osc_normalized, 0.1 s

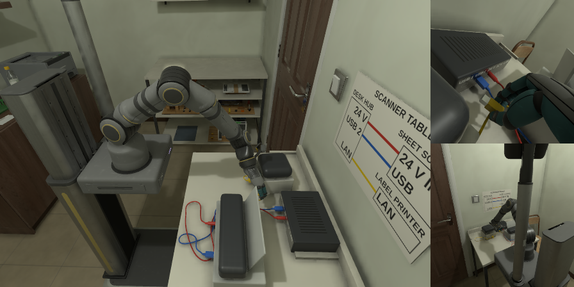R 547 -70 843, 23 0 -97, 22 -97 5, 10, tips 12 29 104, 20 51 105, 6 51 105. Base. Camera 409 -645 1494, -4 81 -59, 100 3 -2

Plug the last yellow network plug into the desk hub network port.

[0.048, -0.076, 0.001, 0.007, 0.013, -0.108, 1.00, 0.000, 0.000, 0.000, 0.000, 0.000, 0.000, 0.000, 0.000, 0.000, 0.000, 0.000, 0.000]
